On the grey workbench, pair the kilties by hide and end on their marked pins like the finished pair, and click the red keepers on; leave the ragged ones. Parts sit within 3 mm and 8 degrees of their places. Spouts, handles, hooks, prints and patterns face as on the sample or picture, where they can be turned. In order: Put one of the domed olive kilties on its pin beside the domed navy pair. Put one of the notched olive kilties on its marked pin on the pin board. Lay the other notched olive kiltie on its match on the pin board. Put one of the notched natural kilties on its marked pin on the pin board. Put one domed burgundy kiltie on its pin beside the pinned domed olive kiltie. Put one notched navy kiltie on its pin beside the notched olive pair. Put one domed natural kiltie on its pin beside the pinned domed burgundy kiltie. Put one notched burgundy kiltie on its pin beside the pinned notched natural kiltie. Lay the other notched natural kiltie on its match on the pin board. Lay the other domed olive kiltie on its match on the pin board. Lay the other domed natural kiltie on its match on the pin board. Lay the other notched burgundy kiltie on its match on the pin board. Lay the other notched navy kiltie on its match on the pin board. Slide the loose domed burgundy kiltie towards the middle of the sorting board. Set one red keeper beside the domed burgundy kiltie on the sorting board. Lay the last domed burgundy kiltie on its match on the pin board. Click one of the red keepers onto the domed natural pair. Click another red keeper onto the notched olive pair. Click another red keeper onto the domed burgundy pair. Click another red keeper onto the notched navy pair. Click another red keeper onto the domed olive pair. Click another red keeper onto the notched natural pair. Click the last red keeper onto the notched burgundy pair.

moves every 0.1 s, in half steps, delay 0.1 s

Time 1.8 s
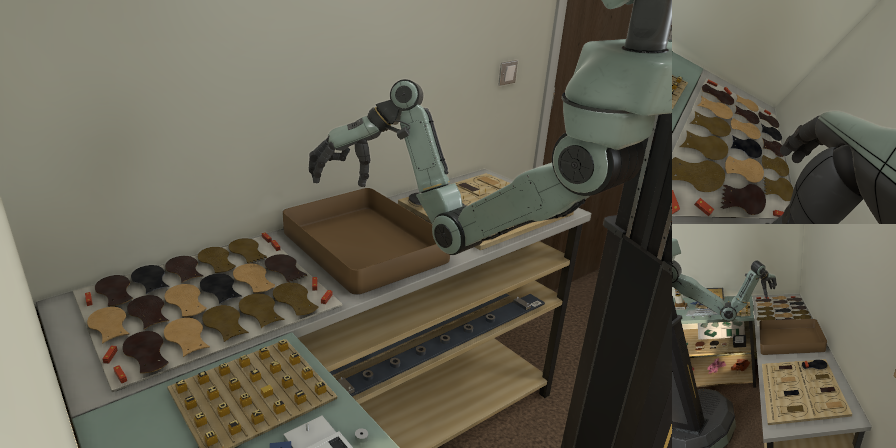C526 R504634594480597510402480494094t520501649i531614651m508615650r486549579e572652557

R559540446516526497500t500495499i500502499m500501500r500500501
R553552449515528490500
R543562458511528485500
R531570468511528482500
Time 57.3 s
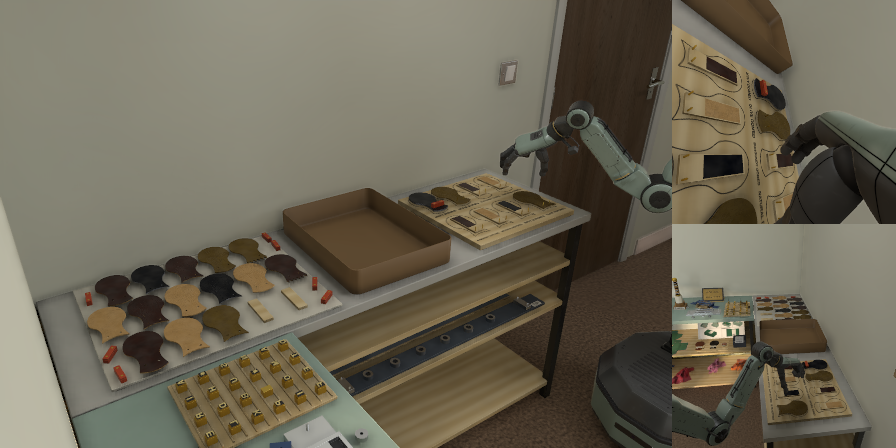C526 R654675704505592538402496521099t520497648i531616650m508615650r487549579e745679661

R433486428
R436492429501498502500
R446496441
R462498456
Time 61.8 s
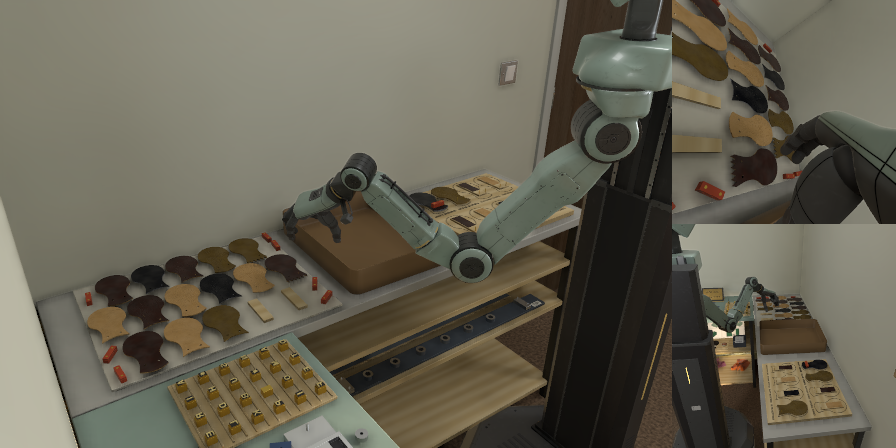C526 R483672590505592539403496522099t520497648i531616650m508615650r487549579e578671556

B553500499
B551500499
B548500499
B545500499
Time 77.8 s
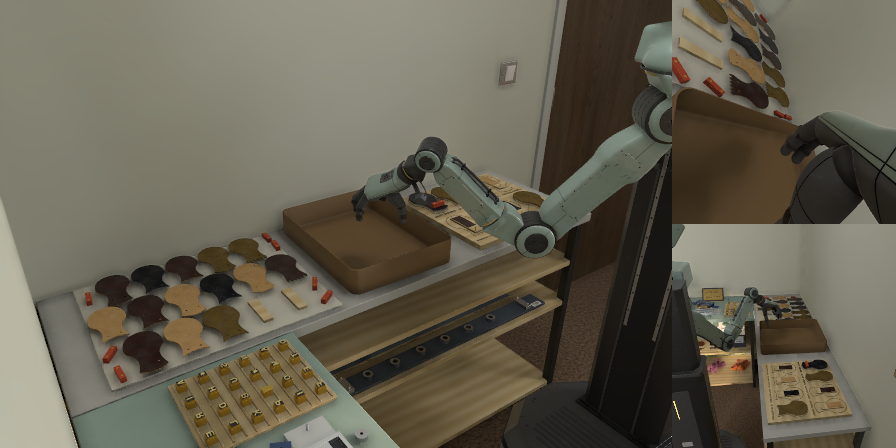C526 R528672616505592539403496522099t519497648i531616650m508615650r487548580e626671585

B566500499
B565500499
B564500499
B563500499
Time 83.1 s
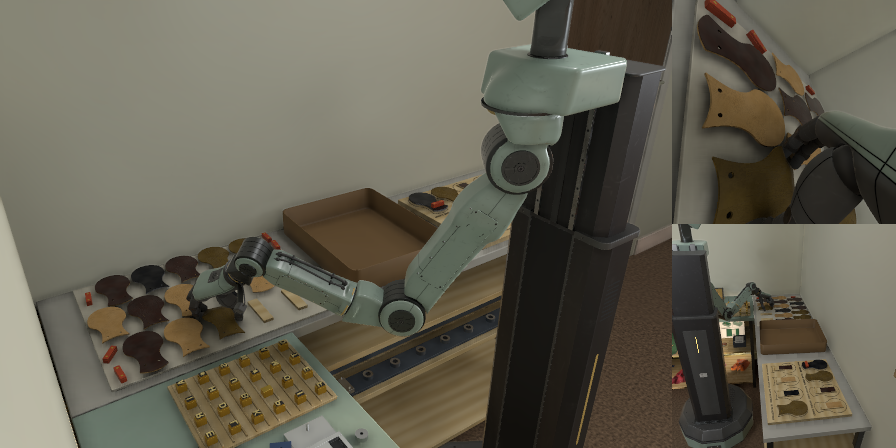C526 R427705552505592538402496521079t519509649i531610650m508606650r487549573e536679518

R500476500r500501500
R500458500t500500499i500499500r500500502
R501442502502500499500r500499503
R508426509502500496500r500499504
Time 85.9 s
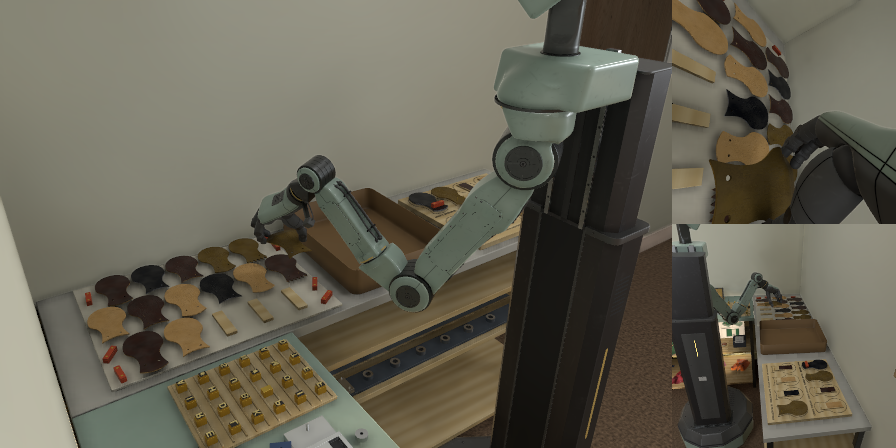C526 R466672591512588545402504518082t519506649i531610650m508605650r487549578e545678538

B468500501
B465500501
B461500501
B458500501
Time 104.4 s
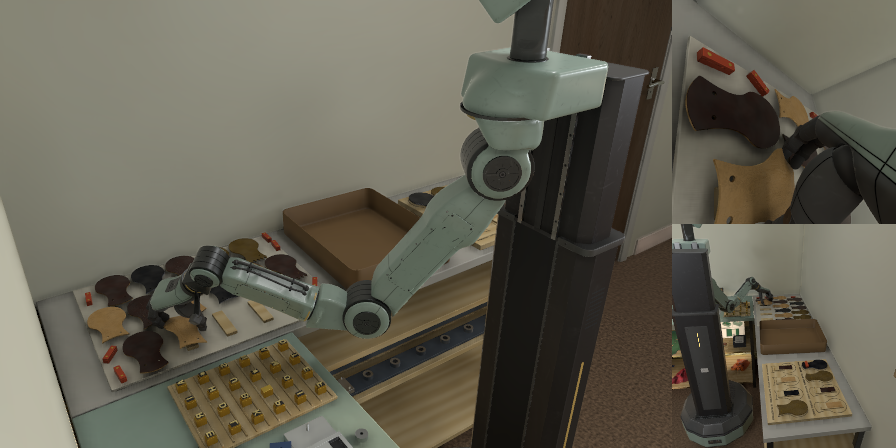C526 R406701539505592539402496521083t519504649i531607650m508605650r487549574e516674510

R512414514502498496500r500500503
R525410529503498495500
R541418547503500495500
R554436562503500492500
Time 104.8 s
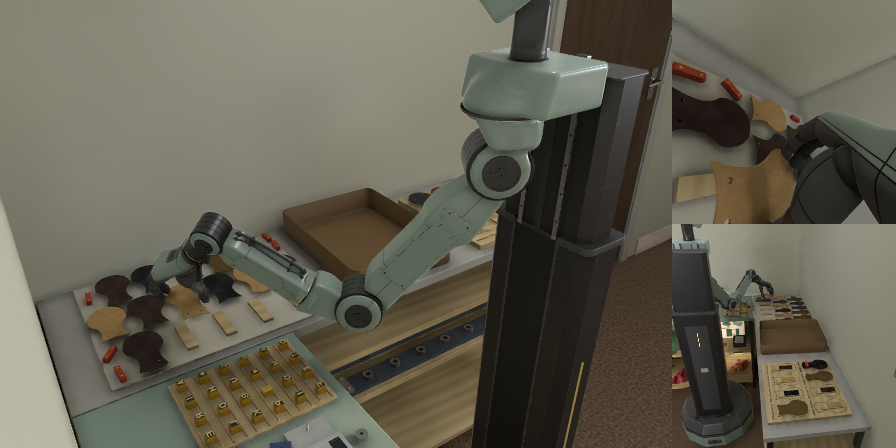C526 R410682544506591541402498520084t519503649i531607650m509606650r487549578e512671511

R561454571505500493500
R567470577503500495500
R571482579502498493500
R568490576505498493500
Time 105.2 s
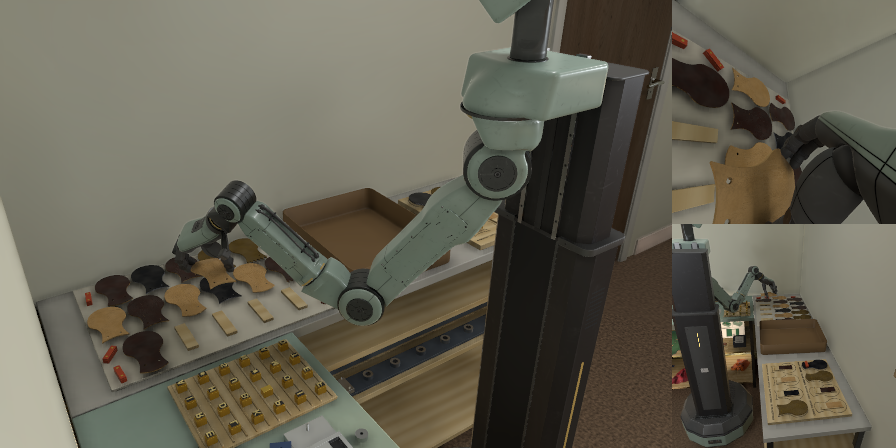C526 R424673560510590543402501519084t519503649i531607650m509606650r487549578e514672518

R556496562503500495500
R542500546502500496500
R521500524
R507500508
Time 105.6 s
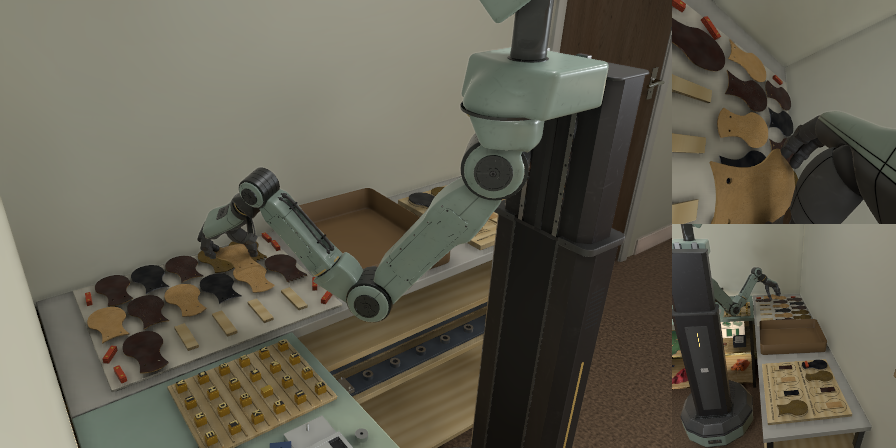C526 R435672572512589545402504518084t519503649i531607650m509606650r487549578e520674524

hold
R499500498502502499500
hold
hold
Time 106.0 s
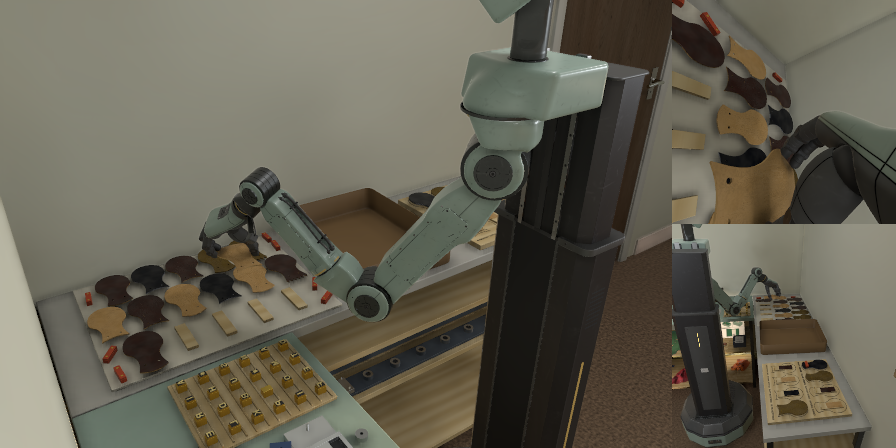C526 R435672573513588545402504519084t519503649i531607650m509606650r487549578e520674525

hold
B498500500
B494500500
B489500500
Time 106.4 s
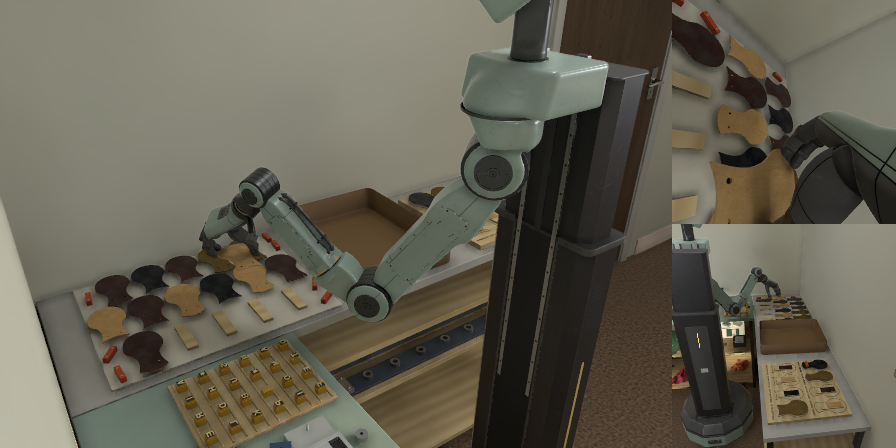C526 R436672573513588545402504519084t519503649i531607650m509606650r487549578e520674525

B485500500
B481500500
B477500501
B473500501
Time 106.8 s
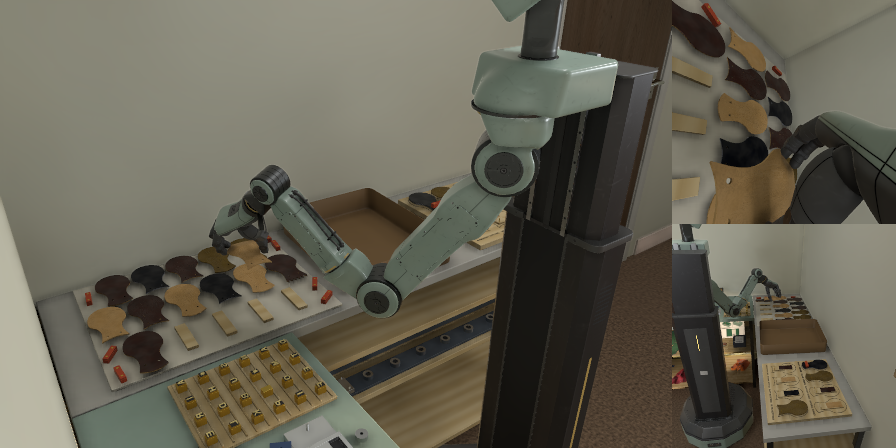C526 R441672576513588545402504519084t519503649i531607650m509606650r487549578e525674528

B469500501
B465500500
B461500500
R501500502 B458500501
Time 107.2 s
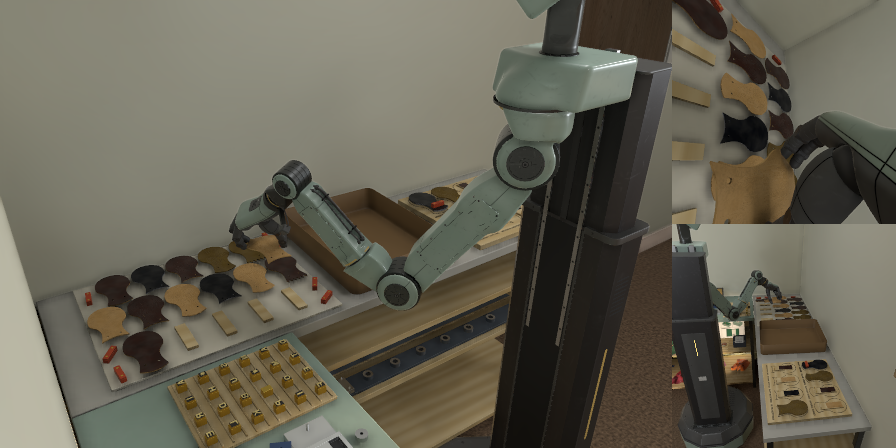C526 R454672584513588545402504519084t519503649i531607650m509606650r487549578e537674535

B455500501
B452500501
B449500501
B446500501
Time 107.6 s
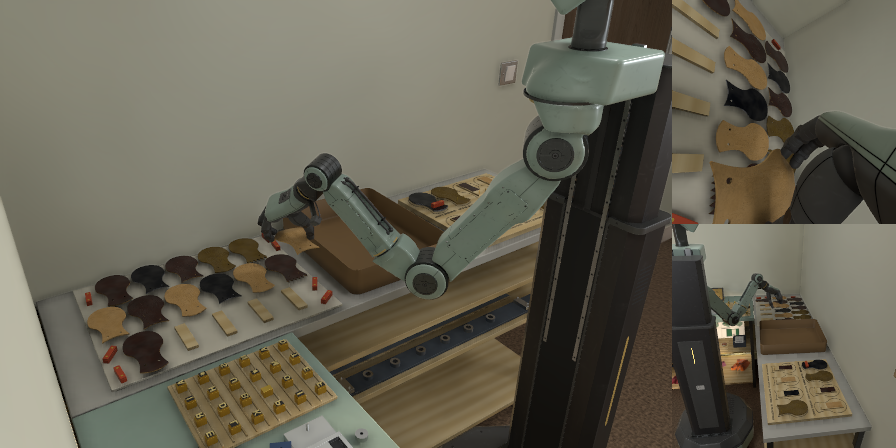C526 R469672593513588545402504519084t519503649i531607650m509606650r487549578e554674545

B443500501
B441500501
B440500501
B439500501
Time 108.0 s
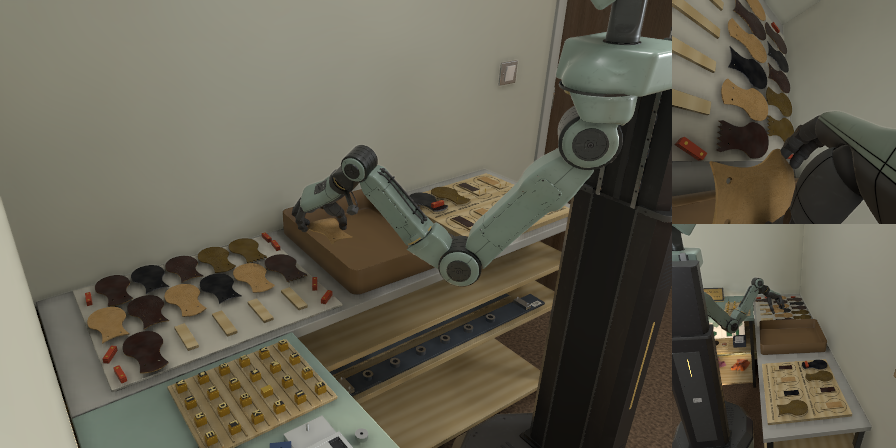C526 R494672608512588545402504519084t519503649i531607650m509606650r487549578e576674559

B437500501
B436500501
B435500501
B434500501
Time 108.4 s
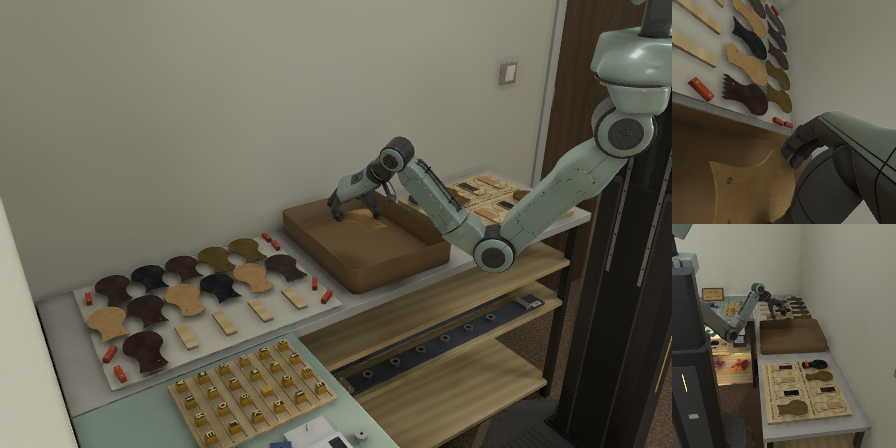C526 R518672623512588545402504518084t519503649i531607650m509606650r487549578e599674573

B434500501
B435500501
B435500501
B435500501
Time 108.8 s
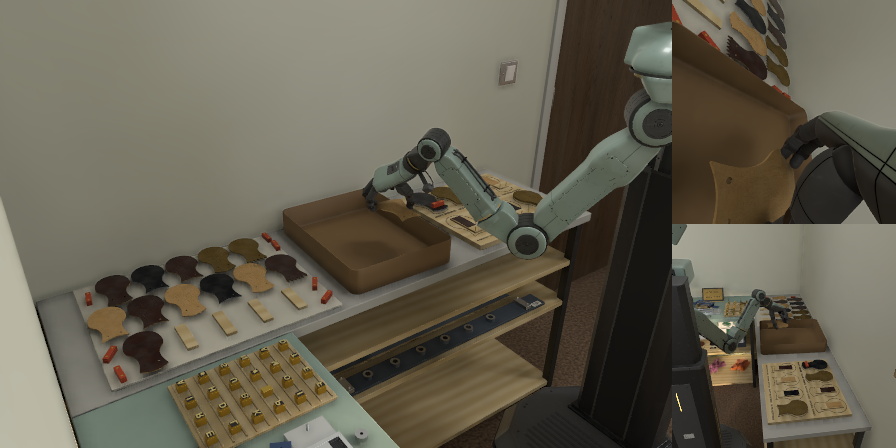C526 R542672638512588545402504518084t519503649i531607650m509606650r487549578e624674589

B436500501
B438500501
B439500501
B441500501
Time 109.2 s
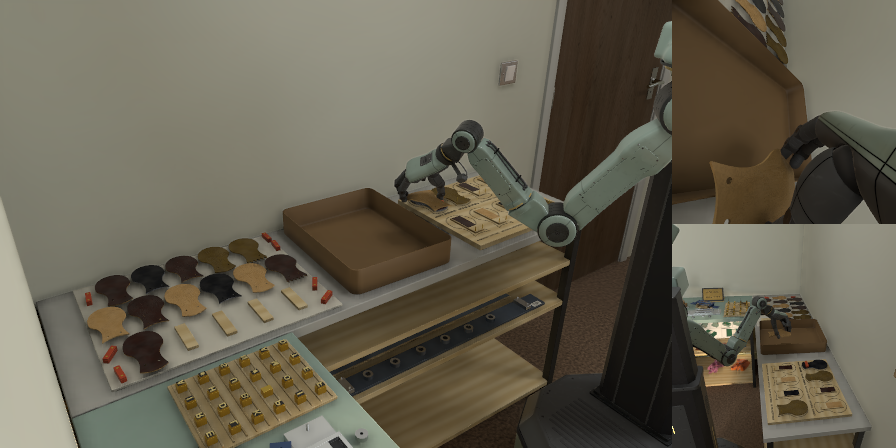C526 R566672653512588545402504518084t519503649i531607650m509606650r487549578e649674604

B443500501
B446500501
B448500501
B450500501
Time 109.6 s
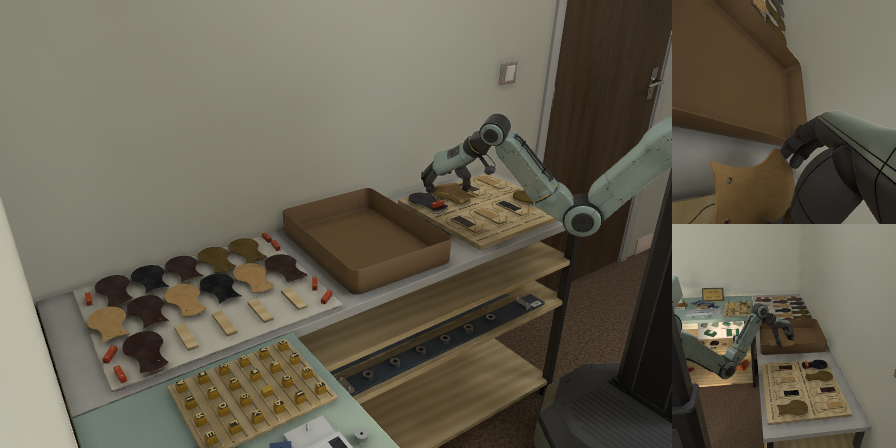C526 R588672666512588545402504518084t519503649i531607650m509606650r487549578e670674617

B453500501
B457500501
B460500501
B464500501
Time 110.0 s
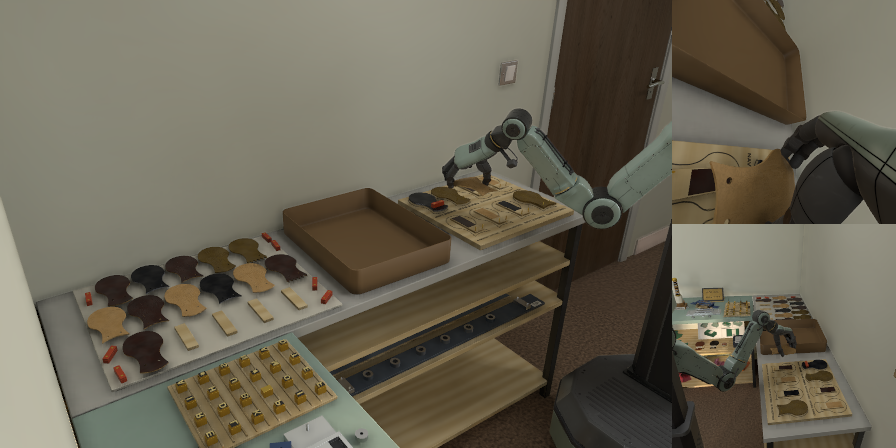C526 R605672676512588545402504517084t519503649i531607650m509606650r487549578e688674629

B467500500
B471500500
B475500500
B479500500
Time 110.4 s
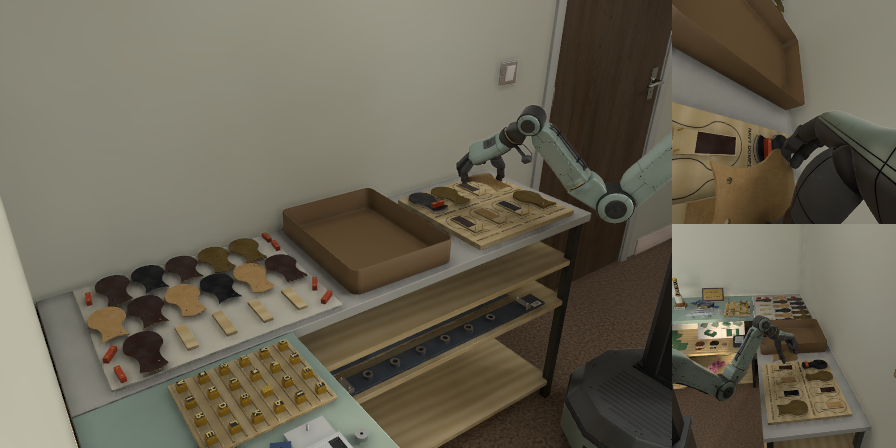C526 R617672684512588545402504517084t519503649i531607650m509606650r487549578e701674637

B483500500
B488500500
B492500500
hold
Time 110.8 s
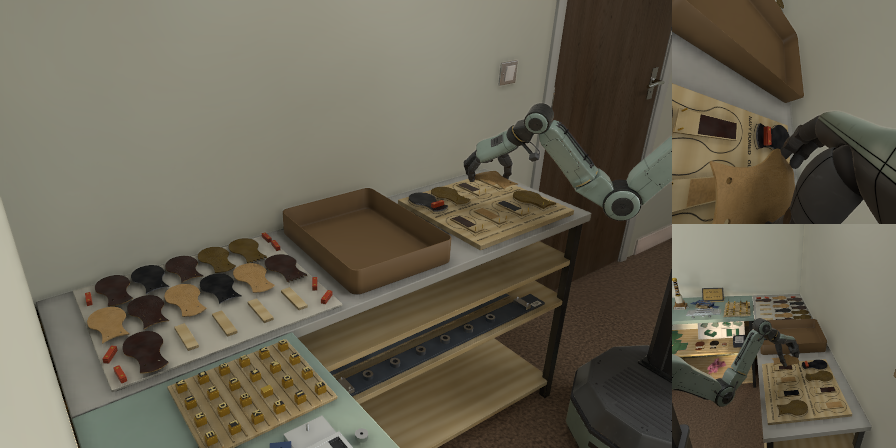C526 R622672687512588545402504517084t519503649i531607650m509606650r487549578e707674641

hold
hold
hold
hold
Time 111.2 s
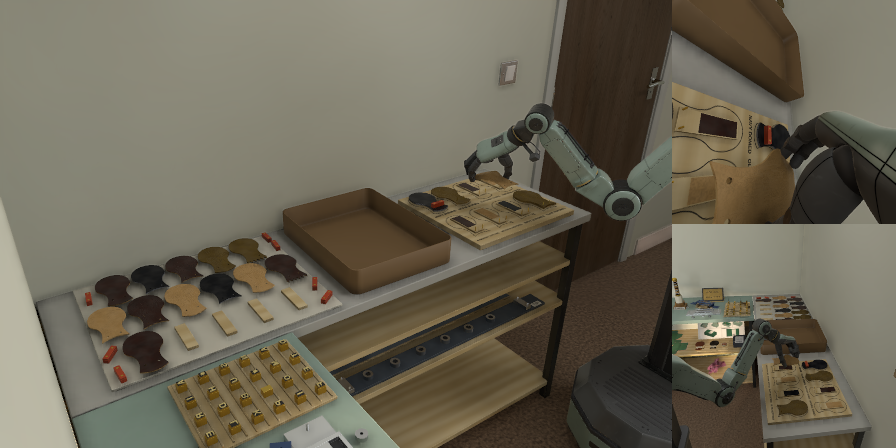C526 R622672687512588545402504517084t519503649i531607650m509606650r487549578e708674641

R501520504
R500544506501502502500
R501566504
R501576502501502502500
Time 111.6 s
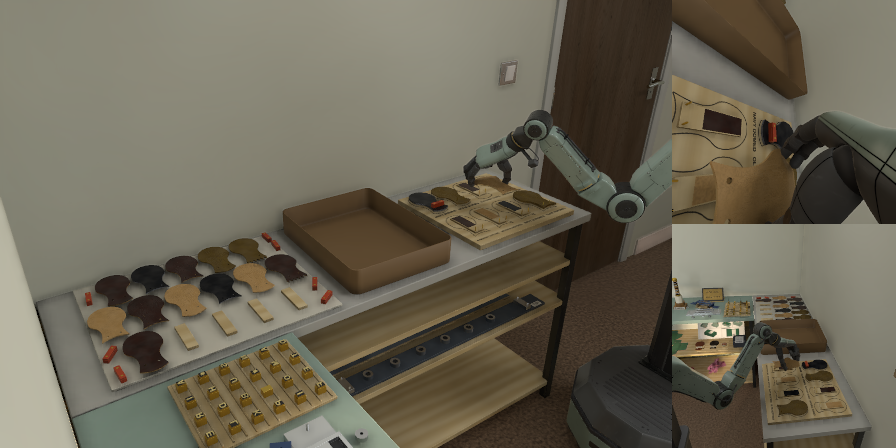C526 R622679688512588546402504518084t519503649i531607650m509606650r487549578e710676641

R503576500
R502570499501500502500
R500554500
R500536500501500502500
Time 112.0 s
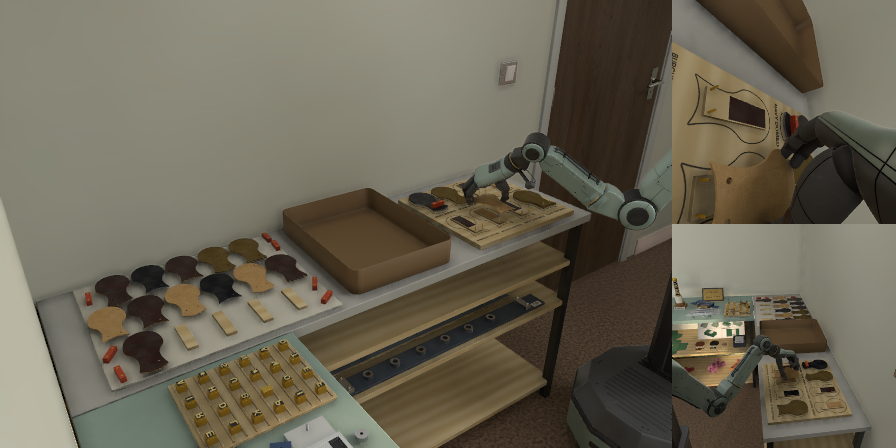C526 R623695689512588546402503519084t519503649i531607650m509606650r487549578e718681638

R500518500
hold
hold
R500500500
R500504500
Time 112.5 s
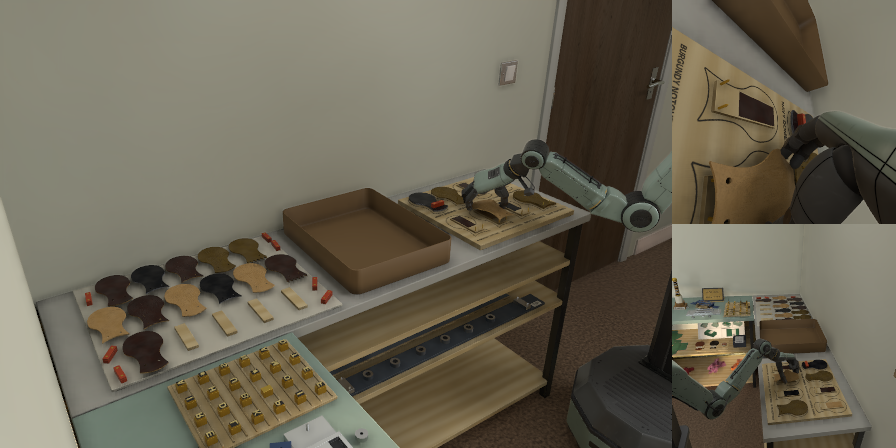C526 R622699689511588547402502519084t519503649i531607650m509606650r487549578e720682637

R502508499500502500500
R502510499
R500510500
R500510500
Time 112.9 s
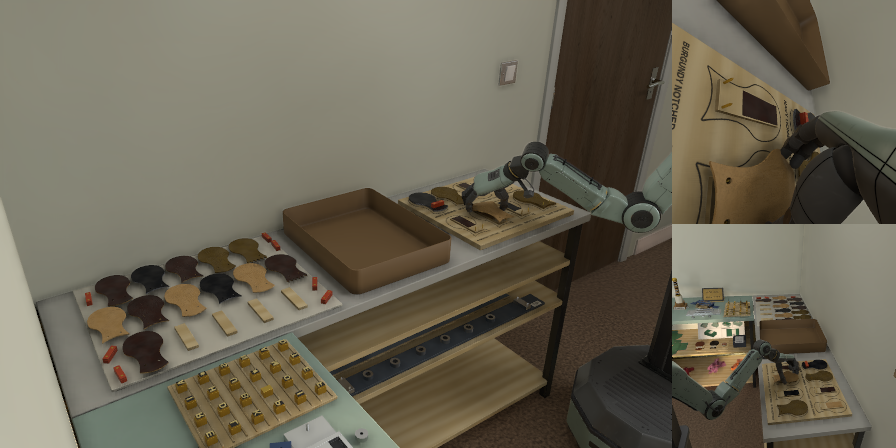C526 R623700689512588546402502520084t519503649i531607650m509606650r487549578e721682637

R500508500
hold
hold
R503504503495500504500t500501500i500499500
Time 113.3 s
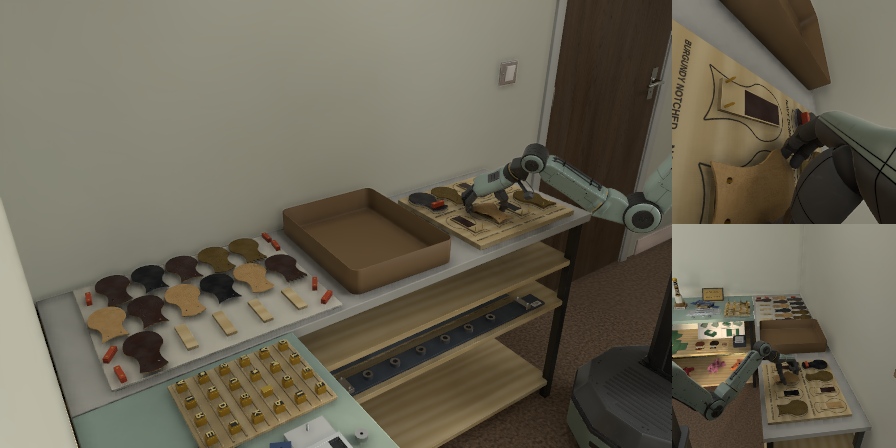C526 R622701688511588547402502520084t519503649i530607650m509606650r487549578e721683637

R502506506491500508500t499500500i501500500
R502508506489500509500t500499500i500501500m500501500
R502506506489502509500
R501504504493502504500t500499500i500502500m500502500
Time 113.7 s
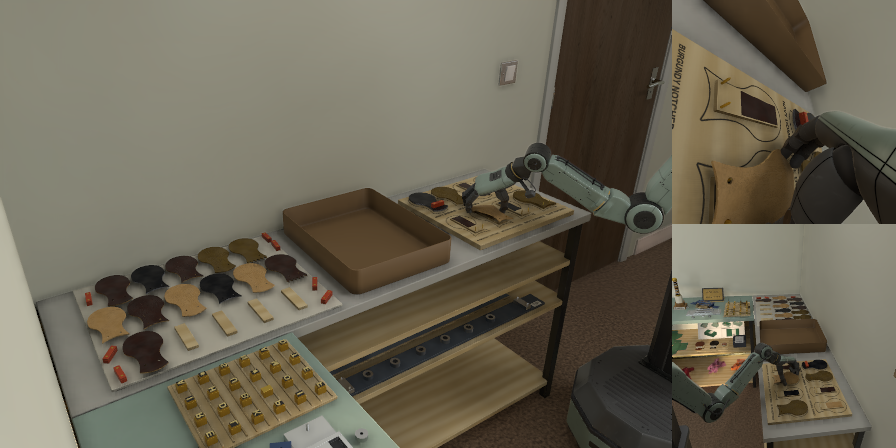C526 R623702689506591541402497520087t519501648i530608650m509606650r487549578e724684637

R500498503497500500500i500501500m500502500
R501484502t500496500i500505500m500506500
R500468500t500499500i500502500m500503500r500500501
R499446498t500496500i500504500m500505500
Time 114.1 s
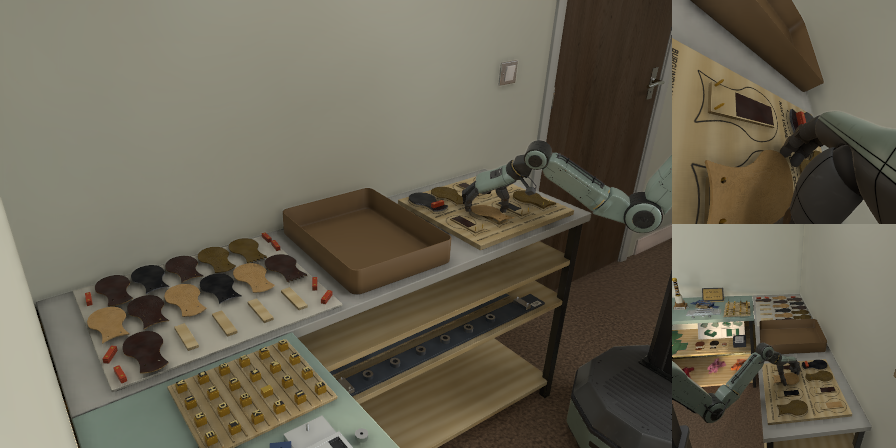C526 R623700690505592539402497520094t519498648i530613650m509610650r487549578e724684638

R493430495498500501500t500498500m500504500r500500501
R481422484t500499500r500500501
R470422471
R455432457499502498500
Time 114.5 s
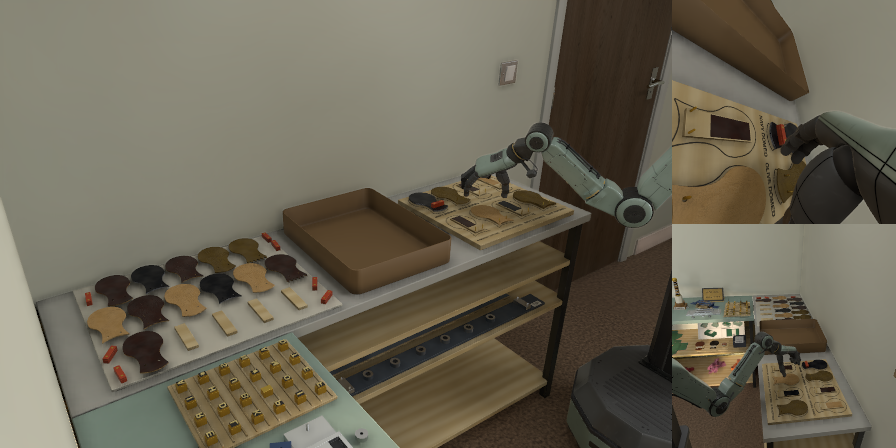C526 R620685687504592538402496520100t519496648i531615650m509615650r487549579e717680640

R443448449
R436462441497500500500
R432474437
R431482435498500501500
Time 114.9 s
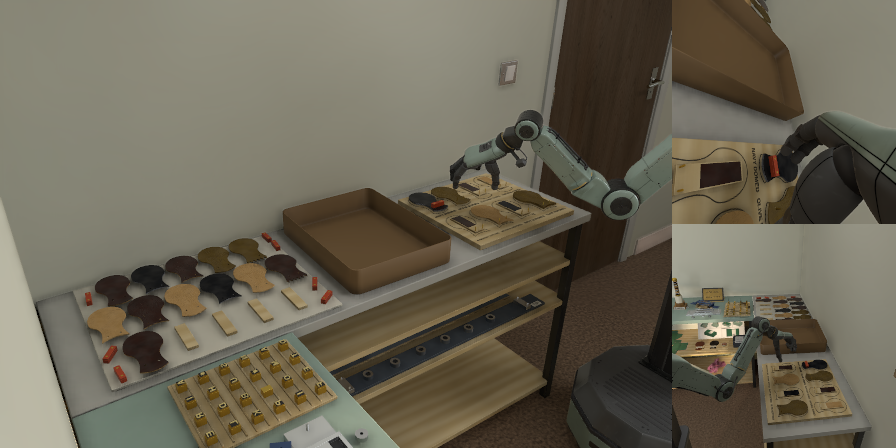C526 R607674675505593537402497521099t519497648i530615650m509615650r487549579e704672638

R431490435
R431496435498500501500
R431498435
R434498438
